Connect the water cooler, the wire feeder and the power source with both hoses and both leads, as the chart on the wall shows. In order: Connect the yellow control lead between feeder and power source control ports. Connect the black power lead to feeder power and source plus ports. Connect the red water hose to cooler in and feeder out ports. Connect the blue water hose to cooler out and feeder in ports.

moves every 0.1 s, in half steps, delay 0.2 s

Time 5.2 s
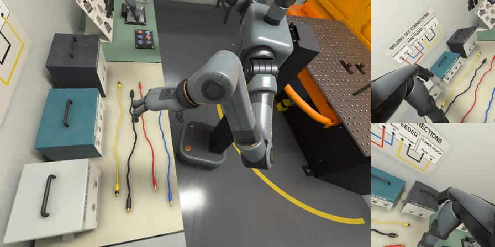C559 R452607425500600500401500515096t517487622i529606624m506607625r482607621e524583493 L497607315501600500599499484096t517513622i529394623m506393625r482393621e578625297

hold
B501500504
B503500514
R500500500 B506500529
R500500496 L500500496 B508500544
L501502494 B511501555
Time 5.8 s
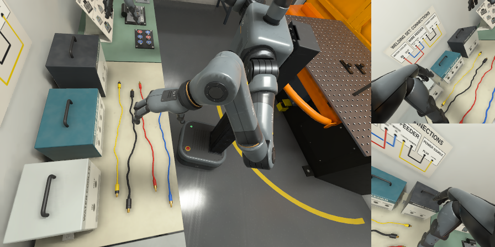C559 R451607420500600500401500512096t517487622i529606624m506607625r482607621e520583491 L500607312501600500599499488096t517513622i529394623m506393625r482393621e581625296

R499500493 B513501564
R500500496 B514501570
B514501574
R502500501 L502498501 B515501574
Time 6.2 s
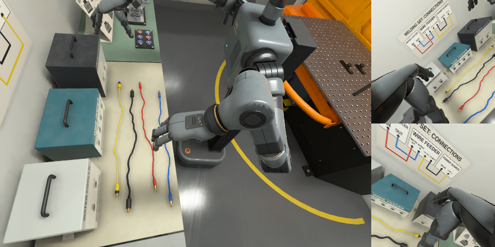C559 R448607390500600500400500493096t517487622i529606624m506607625r482607621e503582473 L516607293501600501600499506096t517513622i529394623m506393625r482393621e599625294

B515501573
L502500501 B514501569
B512501562
B510501551
